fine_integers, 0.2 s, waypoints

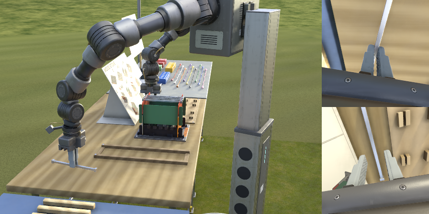R 525 -174 52, -1 0 -100, -93 -36 0, 34. L 382 622 58, 1 1 -100, 16 -99 -1, 7. Base. Camera -553 1608 708, 47 -83 -31, -87 -50 1
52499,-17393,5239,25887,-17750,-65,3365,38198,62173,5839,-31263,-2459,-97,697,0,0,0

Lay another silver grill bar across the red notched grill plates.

52502,-17531,5238,25862,-17736,-46,3365,37582,57211,7839,-31290,-2247,-76,0,2,1,-1
